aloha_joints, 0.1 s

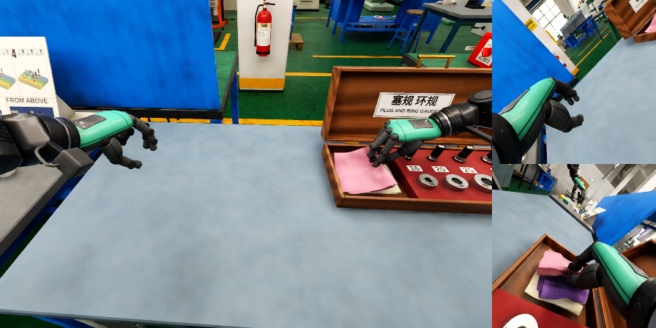R joints 85 46 -84 42 145 -89 -100, 573 -295 62, 0 37 -93, -1 93 37, 0, tips 14 35 126, 24 49 125, 7 52 126, -10 43 56, -22 42 51. L joints 58 96 -53 138 55 -36 43, 466 244 153, 33 -11 -94, -89 31 -34, 29, tips 15 -25 124, 24 -69 125, 6 -69 125, -10 -41 66, -22 -40 59. Torso joints 229. Base. Head 4 36. Camera 149 6 444, 72 6 -70, 7 -100 -1
[1.018, 1.679, -0.917, 2.412, 0.966, -0.635, 0.753, 0.30, 0.015, -0.025, 0.124, 0.024, -0.069, 0.125, 0.006, -0.069, 0.125, -0.010, -0.041, 0.066, -0.022, -0.040, 0.059, 1.485, 0.807, -1.470, 0.738, 2.533, -1.558, -1.753, 0.00, 0.014, 0.035, 0.126, 0.024, 0.049, 0.125, 0.007, 0.052, 0.126, -0.010, 0.043, 0.056, -0.022, 0.042, 0.051, 0.229, 0.000, 0.000, 0.000, 0.071, 0.627]

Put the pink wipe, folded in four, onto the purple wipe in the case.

[1.018, 1.679, -0.917, 2.412, 0.966, -0.635, 0.753, 0.30, 0.015, -0.024, 0.125, 0.024, -0.069, 0.125, 0.006, -0.069, 0.126, -0.010, -0.041, 0.066, -0.021, -0.040, 0.059, 1.470, 0.773, -1.455, 0.640, 2.545, -1.611, -1.796, 0.00, 0.017, 0.058, 0.118, 0.021, 0.039, 0.121, 0.006, 0.042, 0.121, -0.011, 0.042, 0.056, -0.021, 0.041, 0.051, 0.229, 0.000, 0.000, 0.000, 0.070, 0.627]
